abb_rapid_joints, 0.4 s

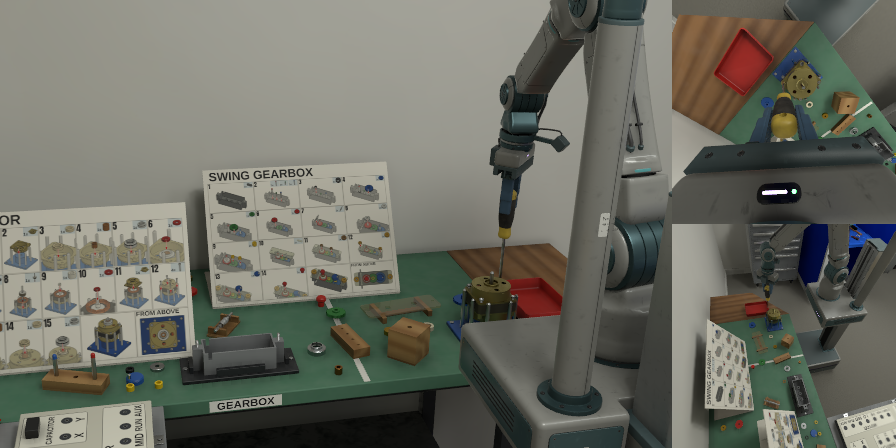R joints -11 15 -11 119 6 46 127, 477 10 269, 2 2 -100, -75 66 0, 31. Torso joints 597. Base. Camera -1018 715 846, 91 -21 -36, -22 -97 2
MoveAbsJ [-10.6,15.0,-11.4,118.6,5.9,45.9,126.9], vmax, fine, tool0;
g_MoveTo 31.1;
Set_torso [596.8];
Set_base [0.0,0.0,0.0];

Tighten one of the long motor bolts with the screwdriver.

MoveAbsJ [-6.0,14.9,-6.6,117.3,5.2,48.1,100.5], vmax, fine, tool0;
g_MoveTo 21.9;
Set_base [0.1,0.0,0.0];
